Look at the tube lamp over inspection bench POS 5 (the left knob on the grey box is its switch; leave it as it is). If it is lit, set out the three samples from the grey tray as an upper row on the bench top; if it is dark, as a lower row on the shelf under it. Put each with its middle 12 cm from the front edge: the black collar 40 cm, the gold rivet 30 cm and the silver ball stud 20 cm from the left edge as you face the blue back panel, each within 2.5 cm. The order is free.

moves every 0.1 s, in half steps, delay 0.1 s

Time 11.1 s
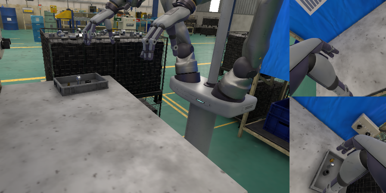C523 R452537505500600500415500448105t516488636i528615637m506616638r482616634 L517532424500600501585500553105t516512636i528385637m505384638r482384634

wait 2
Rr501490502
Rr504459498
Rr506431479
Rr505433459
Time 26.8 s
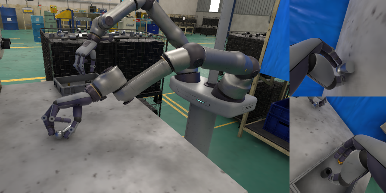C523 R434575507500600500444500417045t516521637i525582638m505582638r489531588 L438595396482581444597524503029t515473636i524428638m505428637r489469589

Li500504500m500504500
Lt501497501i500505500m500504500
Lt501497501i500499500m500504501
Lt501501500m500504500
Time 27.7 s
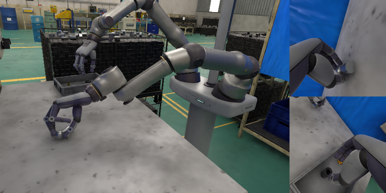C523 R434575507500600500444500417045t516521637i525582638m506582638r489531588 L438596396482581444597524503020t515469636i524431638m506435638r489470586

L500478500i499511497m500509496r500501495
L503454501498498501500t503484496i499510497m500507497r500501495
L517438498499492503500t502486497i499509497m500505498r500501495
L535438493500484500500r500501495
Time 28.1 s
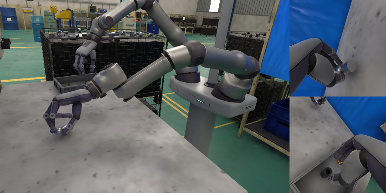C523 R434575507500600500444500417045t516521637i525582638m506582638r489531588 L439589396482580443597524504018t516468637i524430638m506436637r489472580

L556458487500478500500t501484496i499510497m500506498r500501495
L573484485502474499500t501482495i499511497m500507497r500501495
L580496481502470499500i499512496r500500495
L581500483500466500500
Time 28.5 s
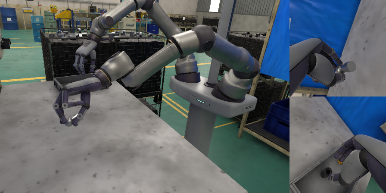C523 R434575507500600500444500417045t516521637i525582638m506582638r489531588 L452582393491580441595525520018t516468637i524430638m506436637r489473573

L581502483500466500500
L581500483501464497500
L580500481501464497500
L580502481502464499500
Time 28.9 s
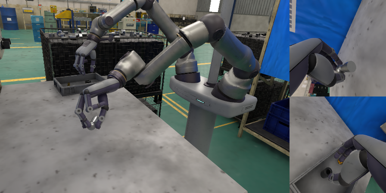C523 R434575507500600500444500417045t516521637i525582638m505582638r489531588 L470582389506580441587525543018t516468637i524431638m506437637r489472571

L582502481500464500500
L580500481499466498500
L580500481501468497500t500482495
L580502481502470499500
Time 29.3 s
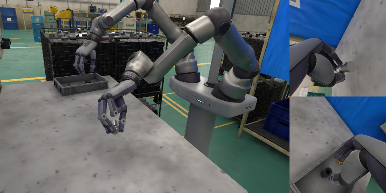C523 R434575507500600500444500417045t516521637i525582638m506582638r489531588 L488582385520581444573525563018t516468637i524431638m506437637r489472571

L574518482502474499500
L562532484499480498500
L537538490499488498500
L516536496
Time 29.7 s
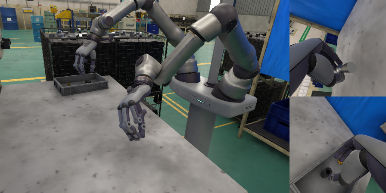C523 R434575507500600500444500417045t516521637i525582638m505582638r489531588 L503587382529581448562525575018t515468637i524431638m505436637r489472571

L504524500
L500506500500498500500
hold
hold
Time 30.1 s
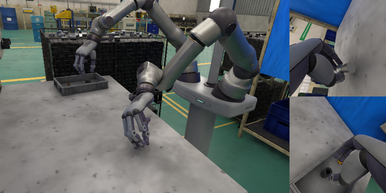C523 R434575507500600500444500417045t516521637i525582638m506582638r489531588 L504591382530581449560525576018t515468637i524431638m506436637r489472571

L500512500
L500522500
L500522500
L500514500
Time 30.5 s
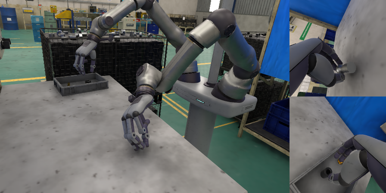C523 R434575507500600500444500417045t516521637i525582638m506582638r489531588 L504594382531581449560525576018t515468637i524431638m505436637r489472571

L500508500
hold
hold
hold
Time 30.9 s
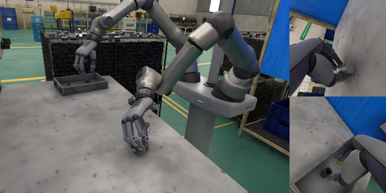C523 R434575507500600500444500417045t516521637i525582638m505582638r489531588 L504595382530581449560525576018t515468637i524431638m505436638r489472571

Lt501491498i500506499m500503499
Lt501500500i500501500m500501500
Lt500501500i500499500m500499500
Lt500501500i500499500m500498500
Lt500502500i500498500
Lt500503500i500497500m500497500
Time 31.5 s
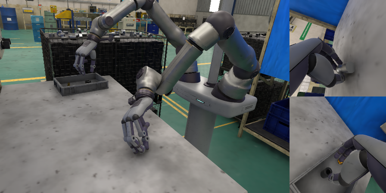C523 R434575507500600500444500417045t516521637i525582638m506582638r489531588 L504595382530581449560525576022t515470637i524429638m506434638r489472571

Lt501508499i501492499m500487499r500499507
Lt501514499i501489499m500483499r500499510
Lt502514500m500487500r500498510
Lt503512500i500496500m500495500r500498510
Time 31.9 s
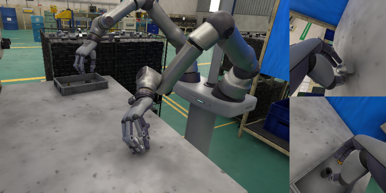C523 R434575507500600500444500417045t516521637i525582638m506582638r489531588 L504595382530581449560525576042t514478636i525419638m506420637r489472579

hold
Lt504507500r500499505
L502494499502500499500t504506501
L502478499506502499500t505505501
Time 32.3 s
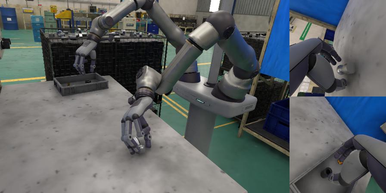C523 R434575507500600500444500417045t516521637i525582638m505582638r489531588 L504595382531581449560525576050t515484636i525417638m506417637r489470587

L501470497513506500500t504502501
L501474497523508497500t499494500
L502482495529510496500t498492500
L501484493533510499500
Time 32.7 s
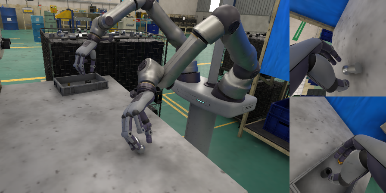C523 R434575507500600500444500417045t516521637i525582638m505582638r489531588 L505590382530586459564514575051t518485637i525417638m505417637r489470588

L503486492534510501500t499497500
L501488493534510501500
L501488493535510502500
L501488493534508505500
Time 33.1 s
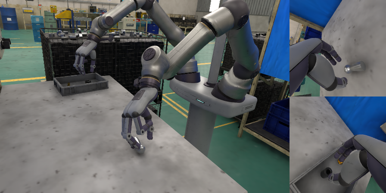C523 R434575507500600500444500417045t516521637i525582638m506582638r489531588 L505587381528594480570495571046t517480637i525417638m505417637r489470588

L503490492533508508500
L505490493532508510500
L505490493532510515500
L504490494531510518500
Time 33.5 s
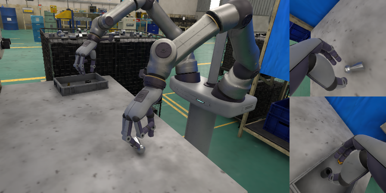C523 R434575507500600500444500417045t516521637i525582638m506582638r489531588 L505585380520598502575483564046t517480637i525417638m505417637r489470588

L505492493530510519500
L505492493526510520500
L505492493525510523500
L505492493523512524500
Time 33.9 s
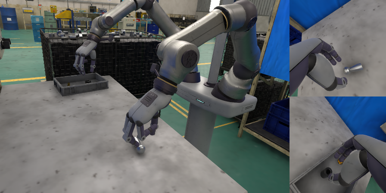C523 R434575507500600500444500417045t516521637i525582638m505582638r489531588 L505583379506598521582483555046t517480637i525417638m505417637r489470588

L505492493522512525500
L505492493519512524500
L506492490514510520500
L506492490512506514500
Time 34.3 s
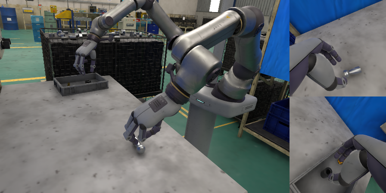C523 R434575507500600500444500417045t516521637i525582638m505582638r489531588 L506581378491593535589491545046t517480637i525417638m505417637r489470588

L504494491509504509500
hold
L500500500
hold
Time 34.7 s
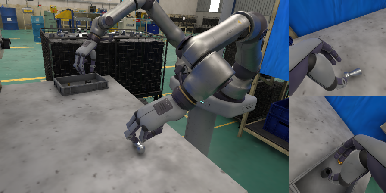C523 R434575507500600500444500417045t516521637i525582638m505582638r489531588 L506580377487591539590494543046t517480637i525417638m505417637r489470588

hold
L496516506
L495534512498502501500
L491546513498504501500
L491550513
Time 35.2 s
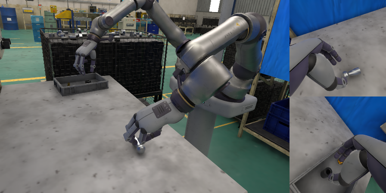C523 R434575507500600500444500417045t516521637i525582638m505582638r489531588 L505584378487591539591495542046t517480637i525417638m506417637r489470588

L493550513500502500500
L497542508
L498532505
L499520503
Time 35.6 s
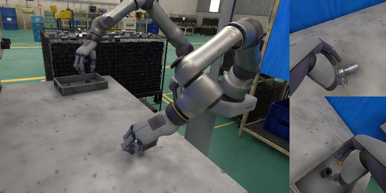C523 R434575507500600500444500417045t516521637i525582638m505582638r489531588 L504594380488591539591495541046t517480637i525417638m505417637r489470588

L501510502m500499501
hold
hold
L501506502t500495500i500505500m500503501
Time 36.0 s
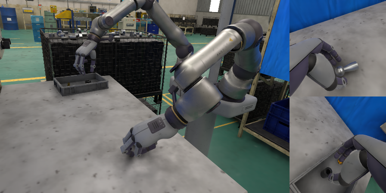C523 R434575507500600500444500417045t516521637i525582638m506582638r489531588 L504595380487591538591496541046t517480637i525417638m506419637r489470588

L501504502
Li500505500m500503501
Lt500496500i500504500m500504500
Li500504500m500505500
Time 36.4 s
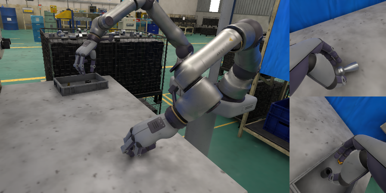C523 R434575507500600500444500417045t516521637i525582638m506582638r489531588 L504595380487591538591496541037t517475637i525423638m506420638r489470588

Lt500496500i500504500
Lt500496500i500504500m500504500
Lt499496500i500504500m500504500
Lt499496500i500504500m500504500
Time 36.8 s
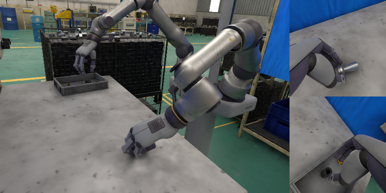C523 R434575507500600500444500417045t516521637i525582638m506582638r489531588 L504595380487591538591496541028t517471637i524428638m506425637r489470588

Lt500496500i500504500m500504500
Lt500501500i500505500m500504501
Lt500501500i500499500m500504501
Li500499500m500504501
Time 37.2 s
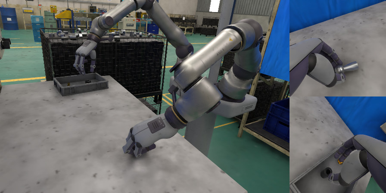C523 R434575507500600500444500417045t516521637i525582638m506582638r489531588 L504595380487591538591496541024t516471637i524431638m506429638r489470588

L502500504m500505500
L502482504501500497500m500505500
L501460502497500495500t500496499i500502499m500502499
L498452501489500488500t501490498i500505499m500503498r500501497
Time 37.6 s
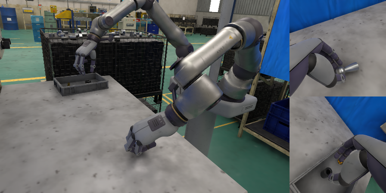C523 R434575507500600500444500417045t516521637i525582638m506582638r489531588 L504590381489592538591494541021t516470637i524430638m506434638r489470588

L497460504482500478500t501485496i499508498m500505497r500502495
L496464505476498474500t500500501i500500501m500501501r500500501
L496468505474500475500t499501502i500502501m500502502r500499503
L496470505474500475500t499502502i500502501m500502502
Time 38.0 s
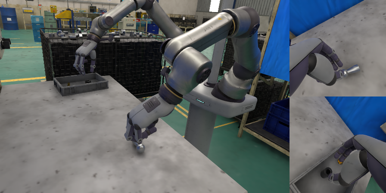C523 R434575507500600500444500417045t516521637i525582638m505582638r489531588 L504583381505597523589486543011t517463636i524434638m505436638r489470587

L496474505474500475500t500496500i500505500m500505500
L497476504473502478500t500495500i500505500m500506500
L499478503472504476500t500495500i500505500m500505500
L502478504473504478500t500496500i500505500
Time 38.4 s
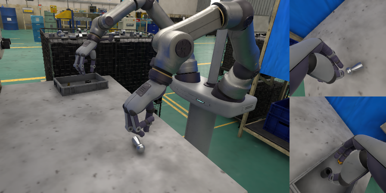C523 R434575507500600500444500417045t516521637i525582638m506582638r489531588 L504577381522597503587478545000t516459637i523441638m505443638r489470588

L505482504472502481500t500495500
L508484503470502481500t500496500
L509484504469504482500t501495499i500504499m500503499
L513488503467504483500t501488496i499507497m500506497r500501496
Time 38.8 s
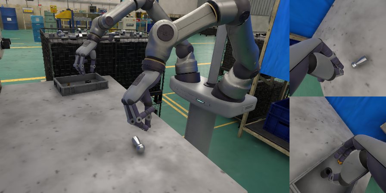C523 R434575507500600500444500417045t516521637i525582638m506582638r489531588 L507573381536592482584476548000t516455637i523443638m506444638r489470588

L515492503468504485500t500496499i500503499m500502499r500502495
L519494502469504487500t500497499r500501495
L519496502467504488500r500501495
L520502503465502489500t501497499
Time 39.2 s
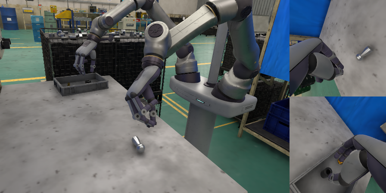C523 R434575507500600500444500417045t516521637i525582638m505582638r489531588 L511572380544580460584480551000t516455637i523443638m505445637r489471582

L521504503466502490500r500500498
L521506501467502492500
L521510501467502492500
L521516503467502492500
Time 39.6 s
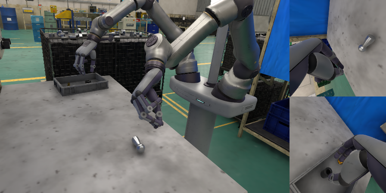C523 R434575507500600500444500417045t516521637i525582638m506582638r489531588 L515572380548565441583488554000t517455637i523443638m506445637r489471580

L521522503465500493500
L516528501468498494500
L513532500470498495500
L509534500480500497500
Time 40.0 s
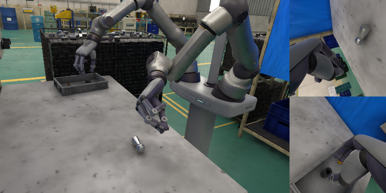C523 R434575507500600500444500417045t516521637i525582638m505582638r489531588 L519577380550547427583498556000t517455637i523443638m506445637r489471580

L505534502
L503524501497500499500
hold
hold
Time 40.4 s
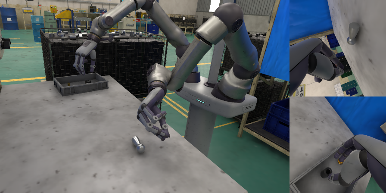C523 R434575507500600500444500417045t516521637i525582638m506582638r489531588 L520582380550543425583500556000t517455637i523443638m505445637r489471580

hold
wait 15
L500500500502500499500
L497496499510500502500t500500499i500499499m500497500
L494492496517500503500t500511500i501493500m500487501r500499504
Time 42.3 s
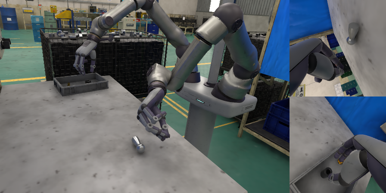C523 R434575507500600500444500417045t516521637i525582638m506582638r489531588 L520582380551544426583499556000t517455637i523443638m505445637r489471580

L491488496523502506500t500521501i502478501m500480501r500498507
L489488497530502507500t500523500i502481500m500479500r500498508
L491490496532502506500i501485499m500484499r500499505
L488490495533502508500i501492499
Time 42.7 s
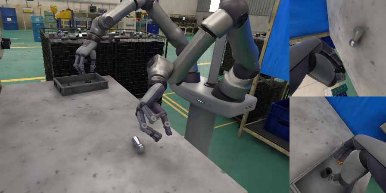C523 R434575507500600500444500417045t516521637i525582638m505582638r489531588 L518580380548560436584491554036t516476637i525423638m506423638r489469587

L490490494534500510500t500502500
L491492496534500510500m500499500
L493494495532500510500
L493494495533498512500
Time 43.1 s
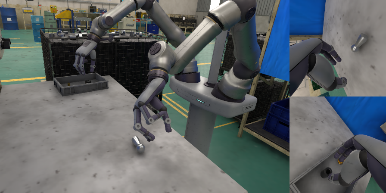C523 R434575507500600500444500417045t516521637i525582638m506582638r489531588 L516579379543577453585483551046t516480637i525417638m506417637r489469588

L493494495534498514500
L491496496532498515500
L493496495531498516500
L493498495530498519500
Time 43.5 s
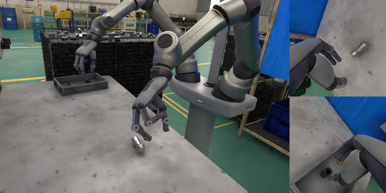C523 R434575507500600500444500417045t516521637i525582638m505582638r489531588 L513579379535590474586480547046t516480637i525417638m505417637r489469588

L493498495530498519500
L493500495528498519500
L494502496527498522500
L495502496527498522500
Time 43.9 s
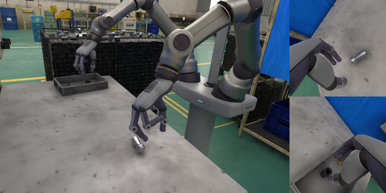C523 R434575507500600500444500417045t516521637i525582638m506582638r489531588 L511579379521598494588483545046t516480637i525417638m505417637r489469588

L494502496528500524500
L494504496526500525500
L492504497524500526500
L492506497524502526500
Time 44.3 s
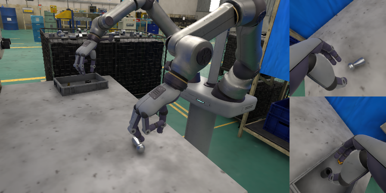C523 R434575507500600500444500417045t516521637i525582638m505582638r489531588 L509579378503599513590491543046t516480637i525417638m506417637r489469588

L491506496522502525500
L492508497520502521500
L492508497515502517500
L492508497512502514500
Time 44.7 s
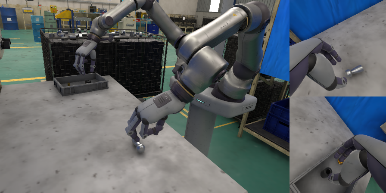C523 R434575507500600500444500417045t516521637i525582638m505582638r489531588 L507581378487595528591500541046t516480637i525417638m505417637r489469588

L496504500
hold
L498500501
hold
